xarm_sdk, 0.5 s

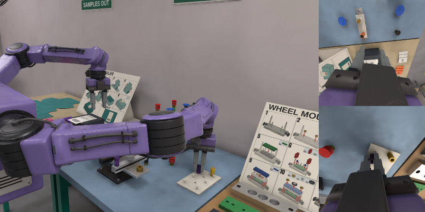R 603 -326 32, 0 1 -100, 54 -84 0, 14. L 493 146 171, 0 -1 -100, -96 27 0, 38. Base. Camera -80 -779 477, 69 67 -27, 70 -71 4
right.set_servo_cartesian([602.8, -326.0, 31.5, -179.7, -0.2, 32.6])
right.set_gripper_position(125)
left.set_servo_cartesian([492.7, 146.5, 171.5, -179.9, -0.3, -105.5])
left.set_gripper_position(344)
base.move(0.0, 0.0, 0.0)

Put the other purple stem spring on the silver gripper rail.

right.set_servo_cartesian([568.6, -296.4, 87.1, -179.7, -0.3, 32.6])
right.set_gripper_position(0)
left.set_servo_cartesian([492.6, 146.5, 171.5, -179.9, -0.3, -105.5])
base.move(0.2, 0.0, 0.0)
